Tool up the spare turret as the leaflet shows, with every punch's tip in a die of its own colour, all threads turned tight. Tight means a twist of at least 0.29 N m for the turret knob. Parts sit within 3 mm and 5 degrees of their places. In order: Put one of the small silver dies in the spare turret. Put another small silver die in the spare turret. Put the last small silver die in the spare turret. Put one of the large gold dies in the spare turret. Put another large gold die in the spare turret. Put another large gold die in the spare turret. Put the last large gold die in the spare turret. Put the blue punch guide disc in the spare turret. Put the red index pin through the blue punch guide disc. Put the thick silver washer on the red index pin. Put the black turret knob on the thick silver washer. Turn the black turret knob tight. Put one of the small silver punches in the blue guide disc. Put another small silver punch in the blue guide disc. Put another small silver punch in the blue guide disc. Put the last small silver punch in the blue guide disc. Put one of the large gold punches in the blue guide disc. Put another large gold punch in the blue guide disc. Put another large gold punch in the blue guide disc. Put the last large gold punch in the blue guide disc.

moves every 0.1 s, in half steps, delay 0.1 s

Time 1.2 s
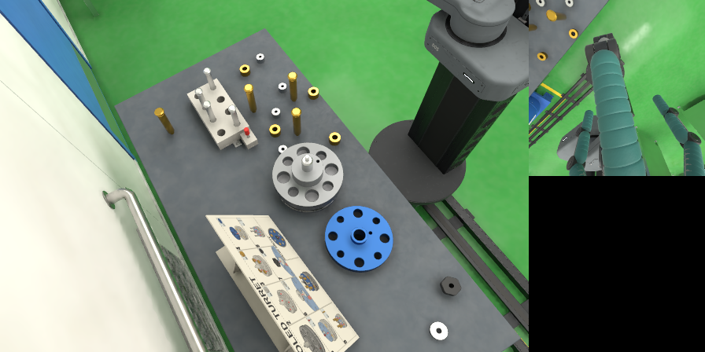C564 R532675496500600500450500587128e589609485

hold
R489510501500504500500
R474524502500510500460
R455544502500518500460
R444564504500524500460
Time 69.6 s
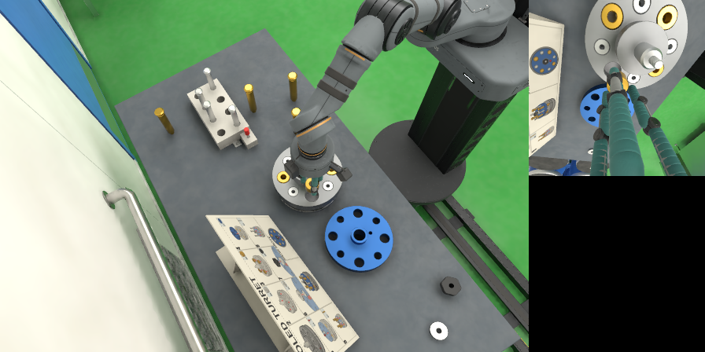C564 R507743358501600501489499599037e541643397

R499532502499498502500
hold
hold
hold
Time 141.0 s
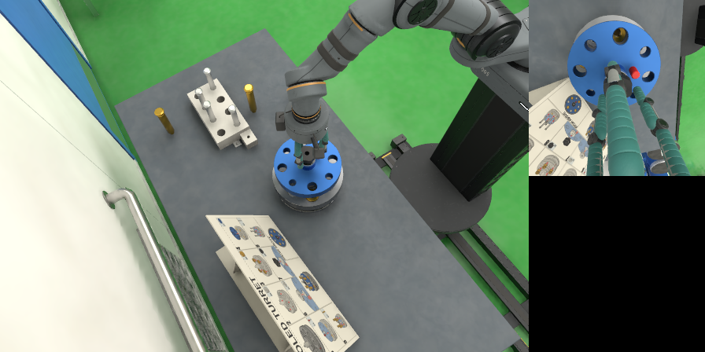C564 R504731374500600500554500584058e548623393

R500500500500396500500
R500500500500398500500
R499500502499398497500
R500500500501398498500
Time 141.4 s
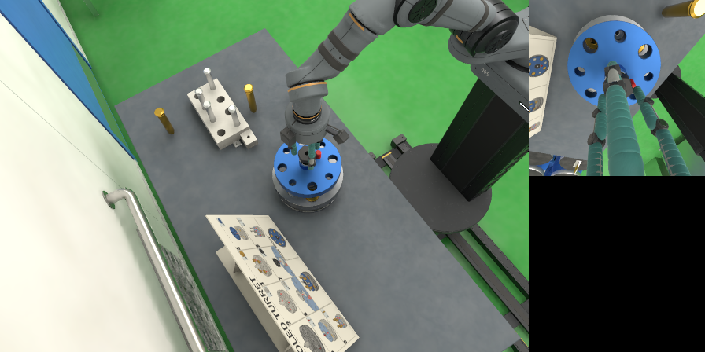C564 R504731374499600500479500598058e549623394

R500500500500398500500
R500500500500398500500
R500500500500398500500
R500500500500398500500
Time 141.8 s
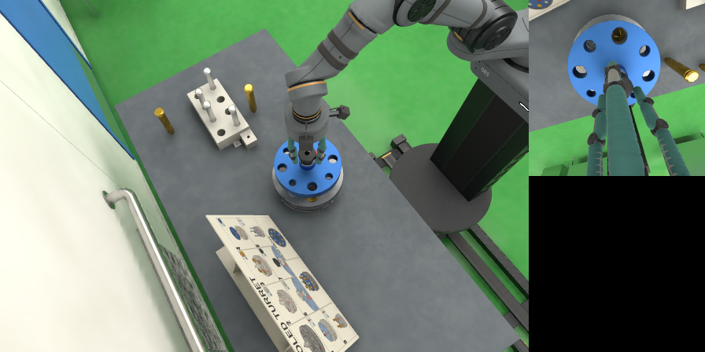C564 R504731374500600500412500548058e548624395

R500500500500398500500
R500500500501398498500
R500500500501398498500
R500500500500398500500
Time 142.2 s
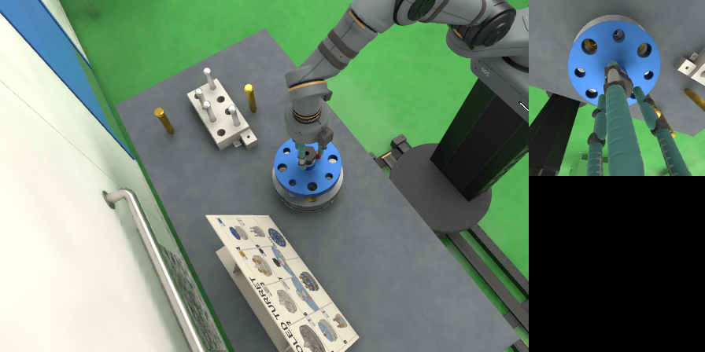C564 R504731374500600500402500483058e548625396

R500500500500404500500
R500500500500440500500
R500500500500478500500
hold
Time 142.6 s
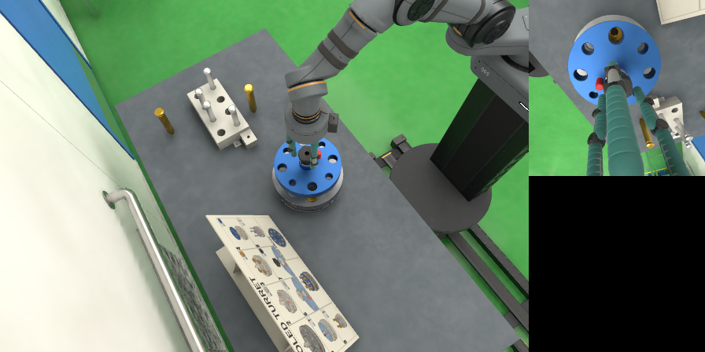C564 R504731374500600500439500421058e548625397

R499500502500502500481
hold
hold
hold
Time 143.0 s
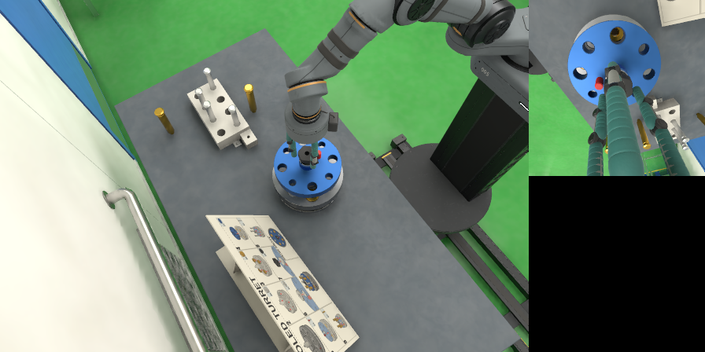C564 R504731375500600500440500420053e548625397

R500500500
hold
R500500500500506500500
R500500500500544500500
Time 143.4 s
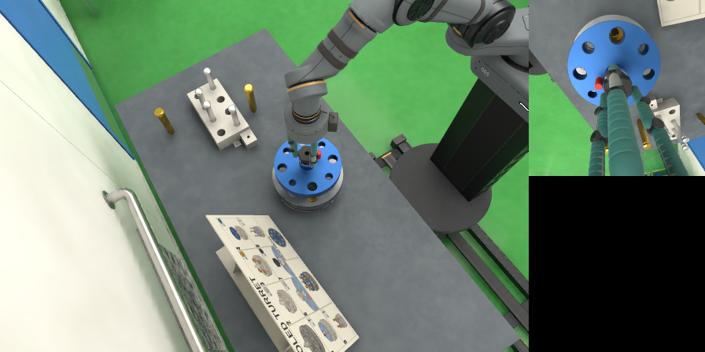C564 R504731374500600500440500420047e548625397

R500500500500584500500
R500500500500602500500
R500500500500606500500
R500500500500606500500
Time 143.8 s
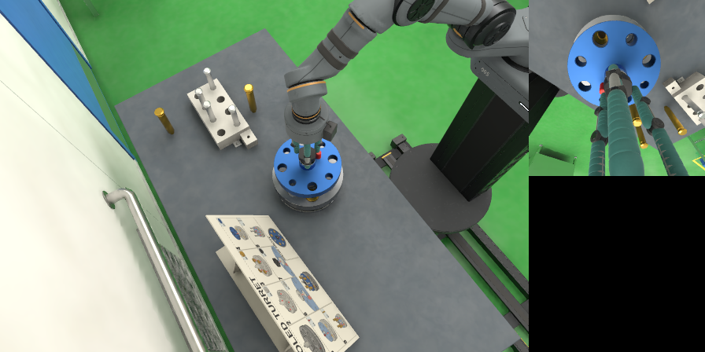C564 R504731374500600500413500452047e548625396

R500500500500606500500
R500500500500606500500e499500502
R500500500500606500500
R500500500500606500500
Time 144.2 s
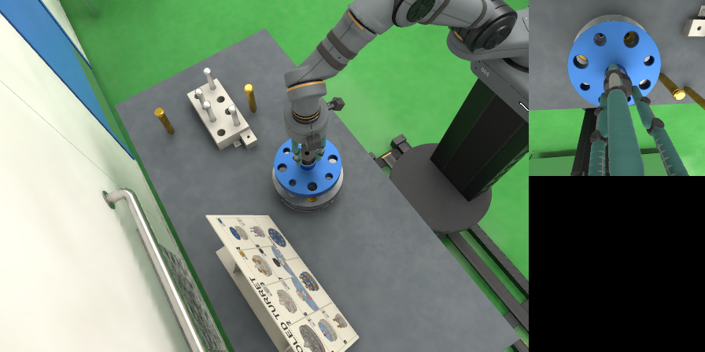C564 R504731374500600500408500538047e548624395

R500500500500606500500
R500500500500606500500
R500500500500606500500
R500500500500606500500
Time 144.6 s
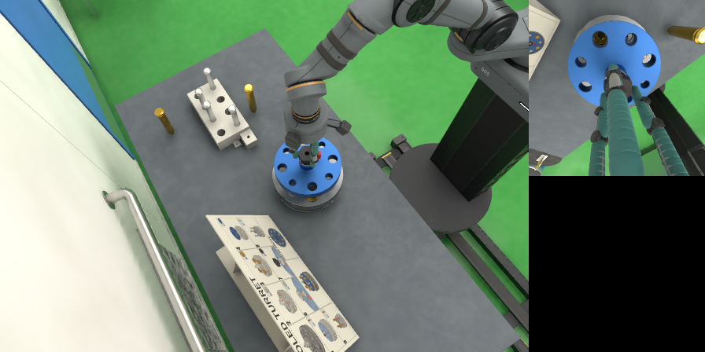C564 R504731374500600500462500593047e548624394

R500500500500606500500
R500500500500608500500
R500500500500608500500
R500500500500606500500
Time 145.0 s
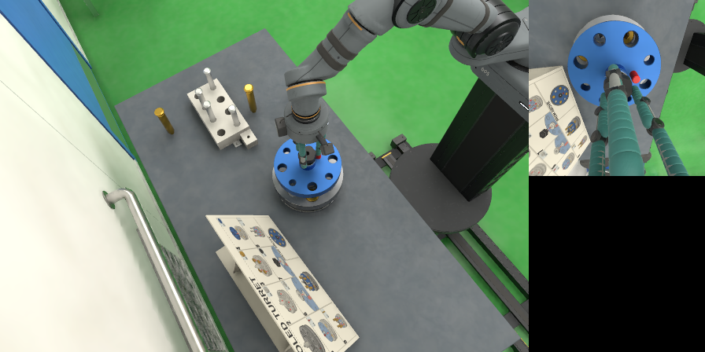C564 R504731374500600499540500592047e548623393

R500500500500606500500
R500500500500606500500
R500500500500606500500
R500500500500606500500
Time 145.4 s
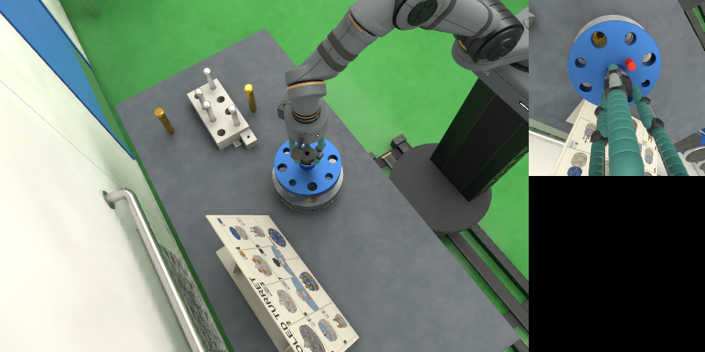C564 R504731374500600499594500535047e549623391

R500500500500606500500
R500500500500608500500
R500500500500602500500
R500500500500566500500
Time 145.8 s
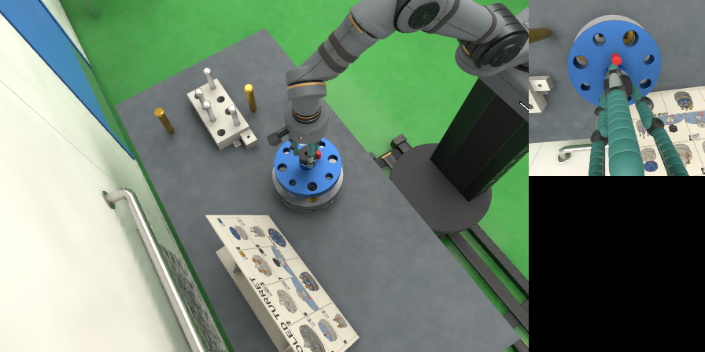C564 R504731374500600500595500469047e549623389

R500500500500530500500
hold
hold
R500500500500510500511
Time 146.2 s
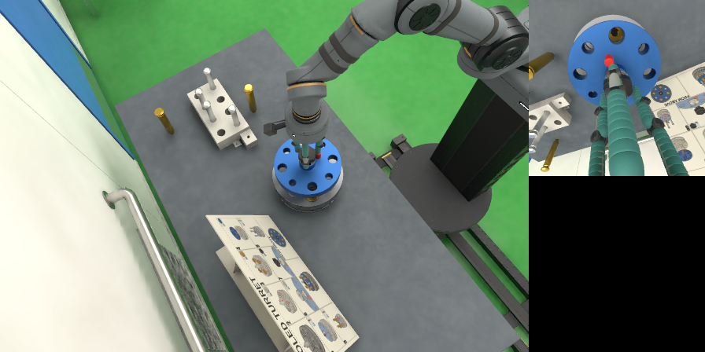C564 R504731374500600500579500438047e549623389

hold
hold
hold
hold
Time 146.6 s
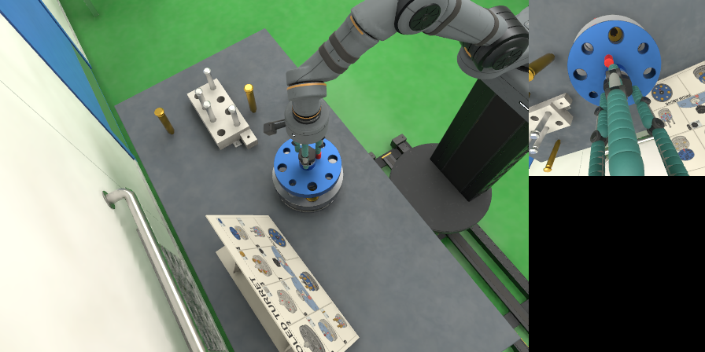C564 R504731374500600500578500437047e549623389

hold
hold
hold
R500496500
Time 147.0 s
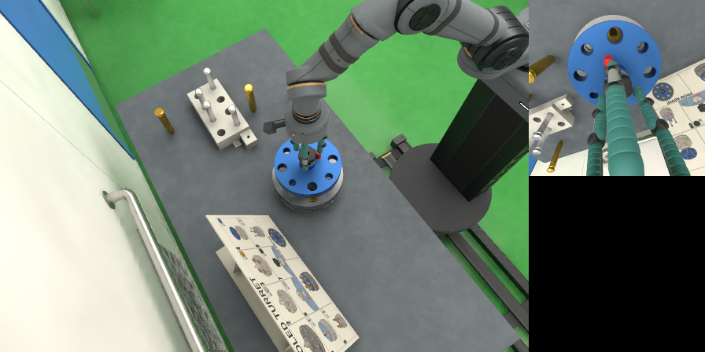C564 R504731374500600500576500435058e549623389

R500478500500498500500
R496456499502494501487
R480448502505484504500
R463452504508472509500
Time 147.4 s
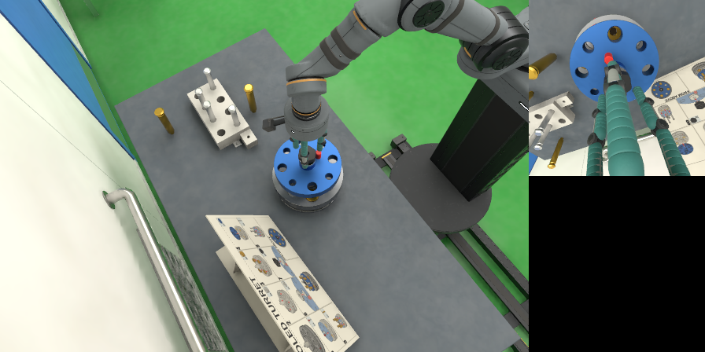C564 R504726374499600500577501436058e551621389

R446466505508466509500
R435476503507466511500
R430486506507466511500
R431492504504468512500
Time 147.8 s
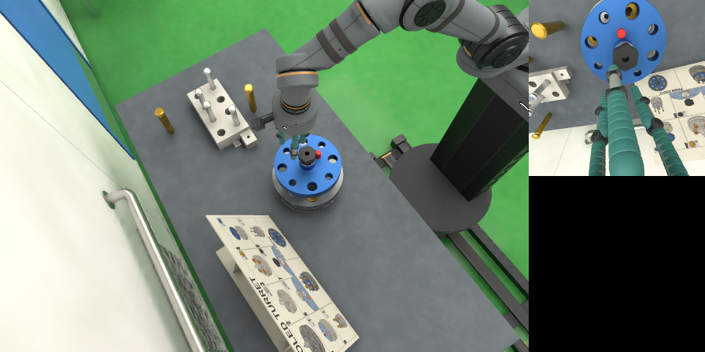C564 R493718375492600504589509456045e550622389

R442502501502472511500
R457510502503476510500
R474510502502486507500
hold
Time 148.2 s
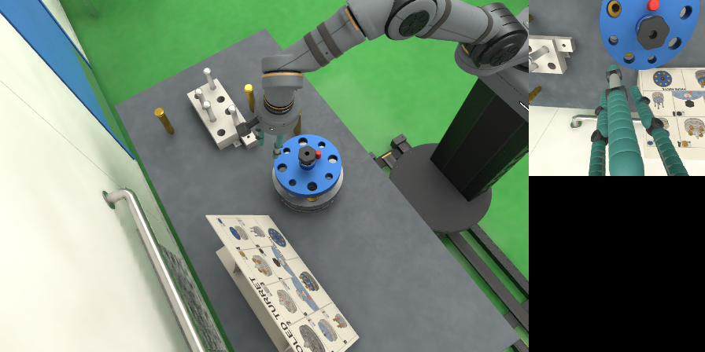C564 R481718376484599505596517476045e546627389

hold
hold
B500496496
B500485486
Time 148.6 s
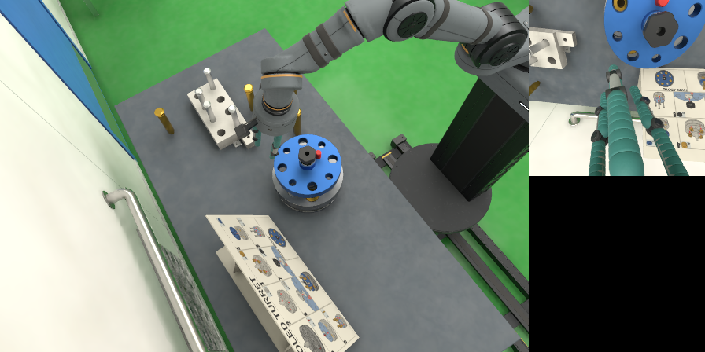C564 R480719376482598505596518478045e546627390

B500470471
B501456457
B503447448
B505444446
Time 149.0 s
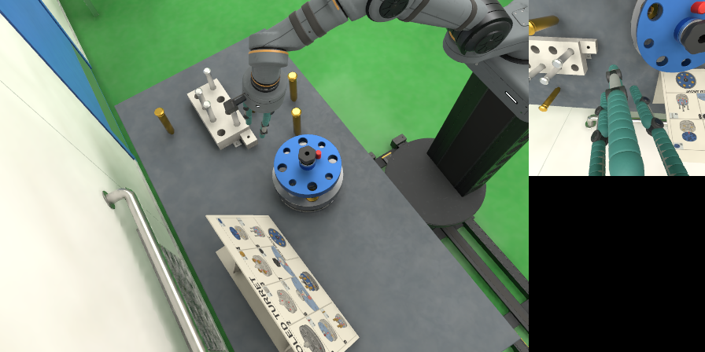C564 R471718399482598507594519471045e537627407

B506447448
B507455455
B507467467
B504482482
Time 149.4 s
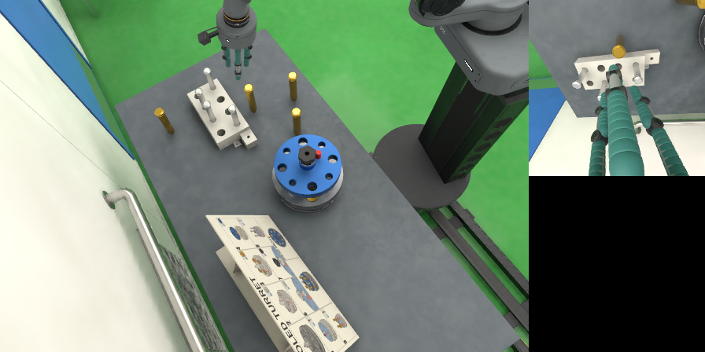C564 R455719448484598508588518456045e523627445

hold
hold
hold
hold
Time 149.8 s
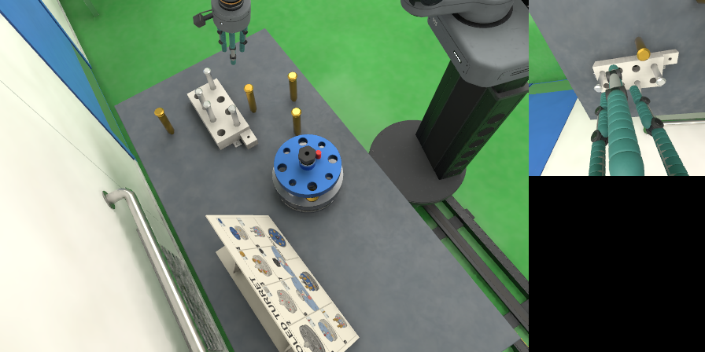C564 R453719457484598508587518453045e520627453

hold
hold
hold
hold
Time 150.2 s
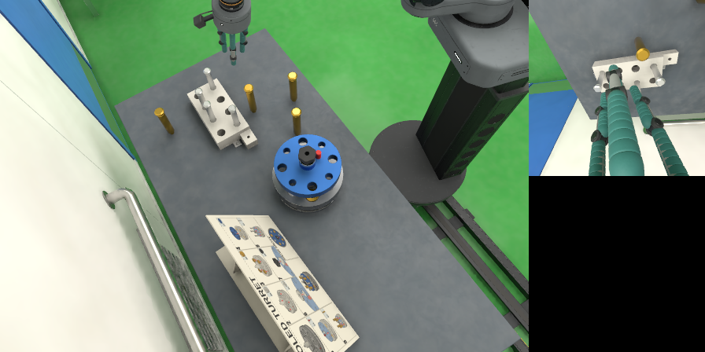C564 R453719457484598509587518453045e520627452

hold
hold
R484502507502492502500
R465504512504482506500
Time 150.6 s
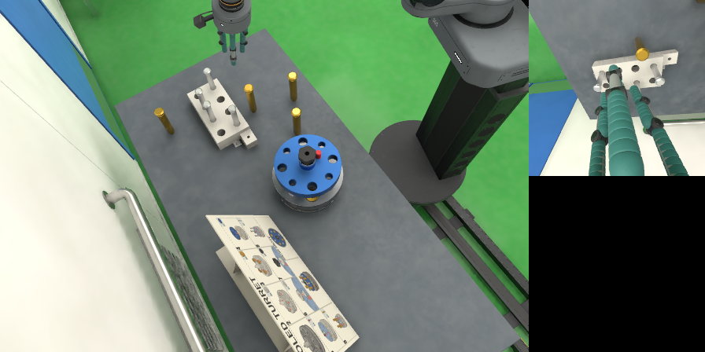C564 R453719457484598509587518454045e520627452

R451518517503476508500
R443530520503472510500
R440538524503470512500
R440542522503470512500
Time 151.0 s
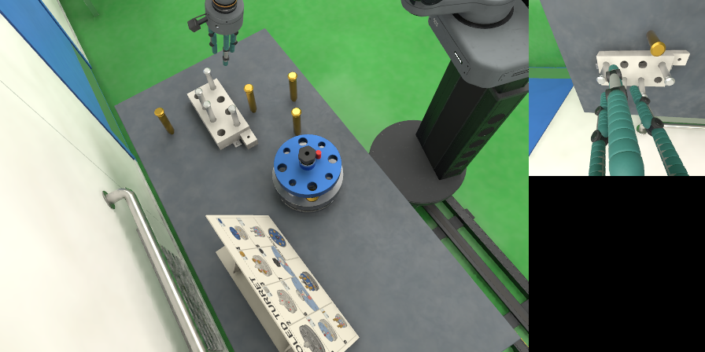C564 R444722460478597509592524469045e516634455

R445546520503470514500
R451550515501470514500
R465546512499474512500
R478538507499480510500
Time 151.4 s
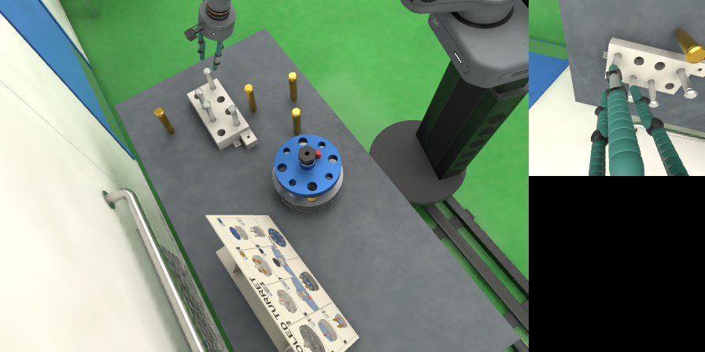C564 R432732464468595505594532491045e512644460

R490522503
R496508500500496504500
hold
R500500500500500500500
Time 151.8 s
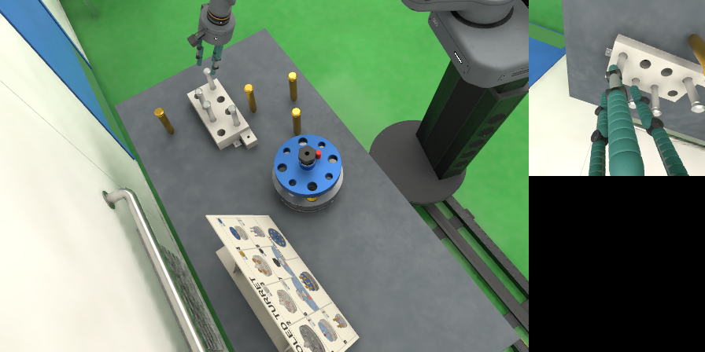C564 R429737465464593501593536499045e511647462

hold
R500500500
R500500500
R494510500
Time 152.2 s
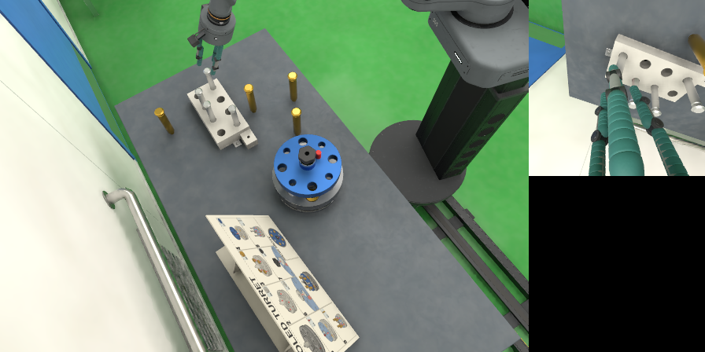C564 R429738465464593501593536499045e511647462

R488522499
R484534501
R484538501500500500491
R486534501
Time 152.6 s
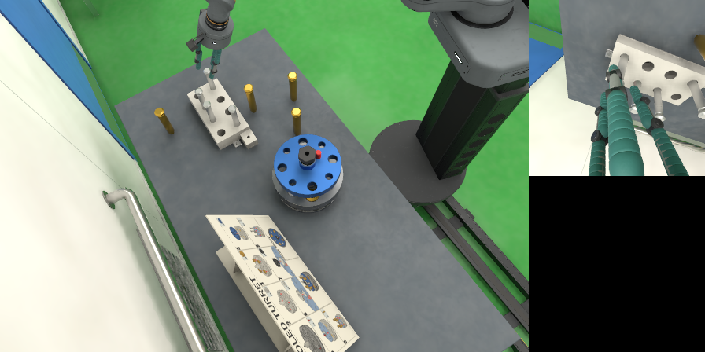C564 R427743465464593501593536499045e509654462

R490526499500500502500
R494514500
R496504500
hold
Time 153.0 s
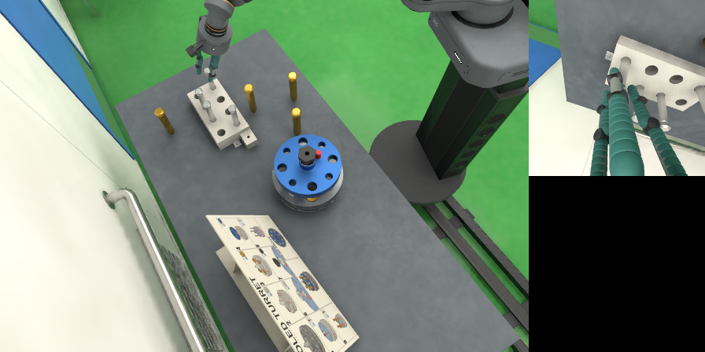C564 R425747465464593501593536499036e508661462

R500500500500500500479
hold
hold
hold
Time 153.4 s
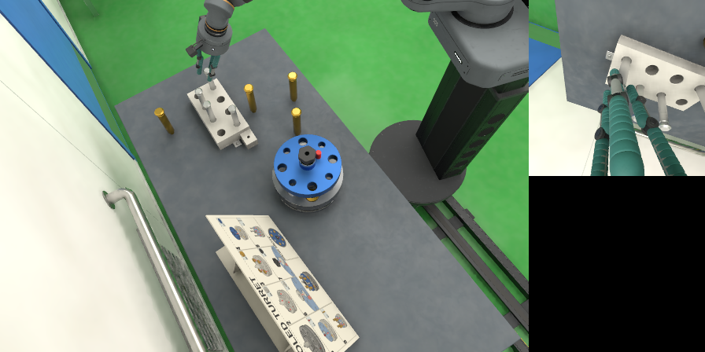C564 R425747465464593501593536499029e508662462

hold
hold
hold
hold
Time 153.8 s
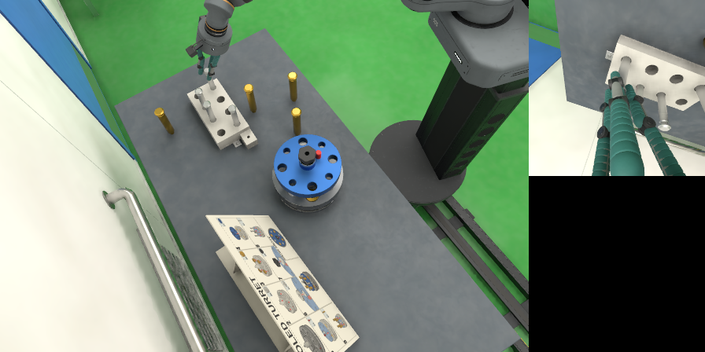C564 R425747464464593501593536499024e508662462

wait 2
R500478502
R500454502
R502432498500496500500
R509424493500490500500
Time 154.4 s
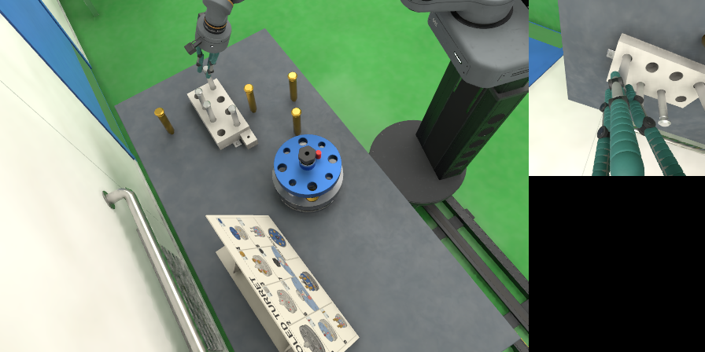C564 R425743465464593501593536499024e508658462

R524422472500482500500
R541428451500476500500
R556438436500472500500
R567448432500470498500
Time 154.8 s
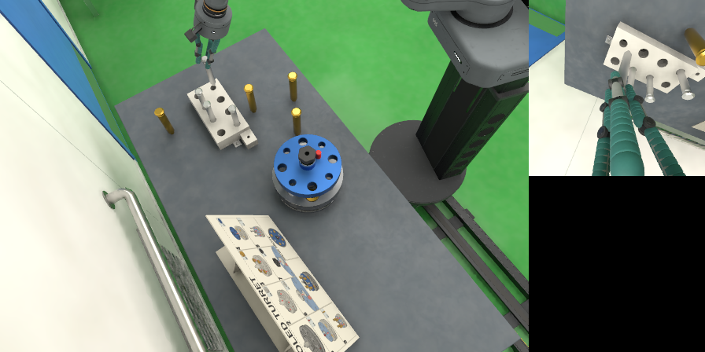C564 R428729461463593498593537508023e513641461

R569456428500468498500
R569462426500468498500
R569466422500468498500e543450485
R569468420500470498500
